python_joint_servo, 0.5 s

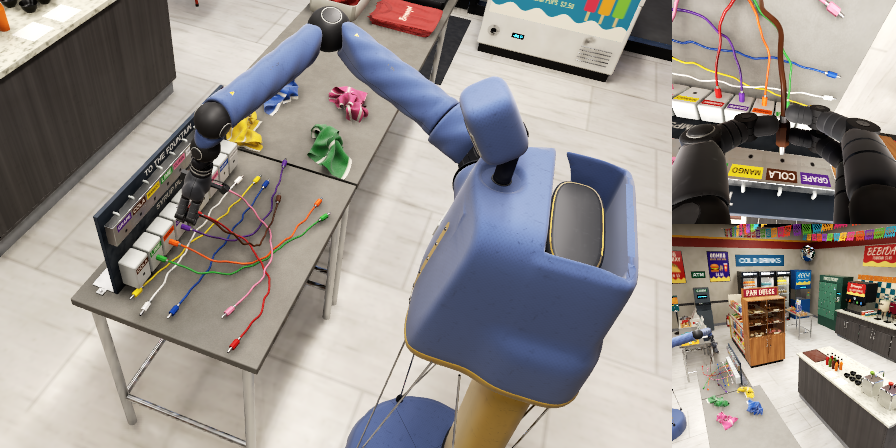R joints 109 22 -110 99 -70 2 71, 840 -37 279, 23 1 -97, -8 100 -1, 8, tips 0 -17 158, 15 11 160, -15 16 161. Torso joints 762. Base. Camera 150 1082 1547, 16 -69 -71, -95 -30 8
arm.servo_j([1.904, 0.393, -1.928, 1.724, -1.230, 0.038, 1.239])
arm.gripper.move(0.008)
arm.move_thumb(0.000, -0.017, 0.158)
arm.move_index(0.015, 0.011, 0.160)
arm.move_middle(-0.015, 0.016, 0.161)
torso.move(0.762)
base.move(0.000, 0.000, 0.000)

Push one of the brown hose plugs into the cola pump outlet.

arm.servo_j([1.731, 0.226, -1.962, 1.508, -1.197, 0.051, 1.305])
arm.gripper.move(0.000)
arm.move_thumb(0.000, 0.007, 0.142)
arm.move_index(0.015, -0.010, 0.147)
arm.move_middle(-0.015, -0.007, 0.148)
